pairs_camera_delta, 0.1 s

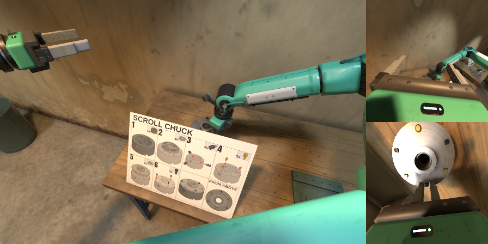R 150 48 751, -1 64 77, 63 -59 50, 17. L -247 -193 400, 80 -41 44, 60 51 -61, 110. Base. Camera 691, 0 -64 -76

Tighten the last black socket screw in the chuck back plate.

R: position x=+0 y=+0 z=+0 rotation rx=+0.2 ry=-19.0 rz=-22.5 | L: position x=+0 y=+1 z=+0 rotation rx=+0.1 ry=+0.0 rz=+0.0 | base forward=+0 left=+0 turn_left=+0.0
